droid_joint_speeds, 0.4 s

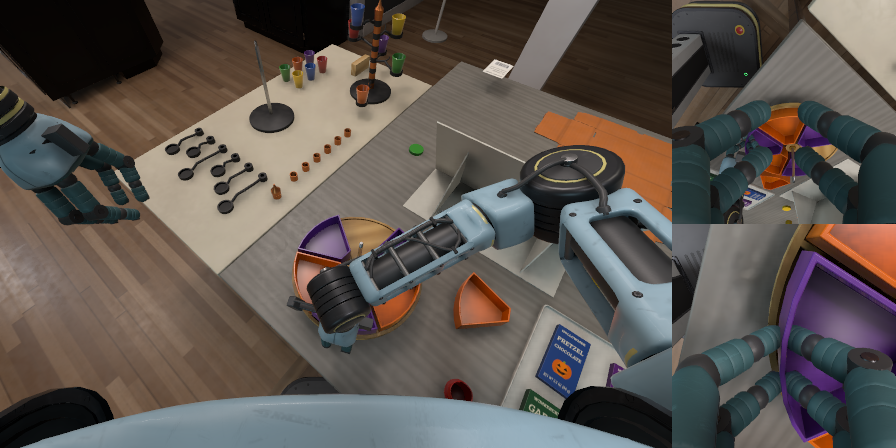R joints 78 14 -115 122 62 -77 130, 255 -11 76, 6 -4 -100, 96 -27 7, 0, tips 19 -7 130, 19 6 130, -19 6 131, -19 -7 130. L joints 84 87 -66 122 112 -96 -141, 363 301 338, -1 -26 -97, 100 0 -1, 17, tips 18 16 131, 19 -16 131, -19 -16 131, -19 16 131. Torso joints 742. Base. Head 0 57. Camera 123 2 659, 54 0 -84, 0 -100 0

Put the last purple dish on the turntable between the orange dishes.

[-0.01, 0.00, -0.01, -0.01, -0.01, 0.01, 0.00, 1.00, 0.000, 0.000, 0.000, 0.000, 0.000, 0.000, 0.000, 0.000, 0.000, 0.000, 0.000, 0.000, 0.00, 0.00, 0.00, 0.00, 0.00, 0.00, 0.00, 0.85, 0.000, 0.000, 0.000, 0.000, 0.000, 0.000, 0.000, 0.000, 0.000, 0.000, 0.000, 0.000, 0.000, 0.000, 0.000, 0.000, 0.00, 0.00]
